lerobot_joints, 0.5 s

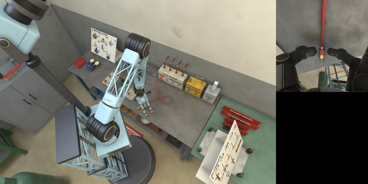R joints -35 55 10 131 53 -10 71, 365 303 32, 0 0 -100, 13 -99 0, 26, tips 0 -26 158, 30 124 157, 0 24 160, -30 125 157. Torso joints 675. Base. Camera 278 -404 1344, 6 55 -84, 94 -32 -15
{"j1.pos": -35.1, "j2.pos": 54.8, "j3.pos": 10.1, "j4.pos": 131.5, "j5.pos": 53.4, "j6.pos": -10.3, "j7.pos": 70.6, "grip.pos": 17, "thumb_x.pos": 0.0, "thumb_y.pos": -25.6, "thumb_z.pos": 157.7, "index_x.pos": 30.3, "index_y.pos": 124.5, "index_z.pos": 157.3, "middle_x.pos": 0.0, "middle_y.pos": 23.9, "middle_z.pos": 160.1, "ring_x.pos": -30.3, "ring_y.pos": 124.9, "ring_z.pos": 156.8, "t1.pos": 674.6, "forward.pos": 0.0, "left.pos": 0.0, "turn_left.pos": 0.0}

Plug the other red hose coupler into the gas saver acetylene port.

{"j1.pos": -31.8, "j2.pos": 59.7, "j3.pos": 12.7, "j4.pos": 129.6, "j5.pos": 50.1, "j6.pos": -14.2, "j7.pos": 70.8, "grip.pos": 17, "thumb_x.pos": 0.0, "thumb_y.pos": -25.6, "thumb_z.pos": 157.9, "index_x.pos": 30.3, "index_y.pos": 124.5, "index_z.pos": 157.4, "middle_x.pos": 0.0, "middle_y.pos": 23.8, "middle_z.pos": 160.2, "ring_x.pos": -30.3, "ring_y.pos": 124.9, "ring_z.pos": 157.0, "t1.pos": 674.6, "forward.pos": -0.1, "left.pos": 0.0, "turn_left.pos": 0.0}
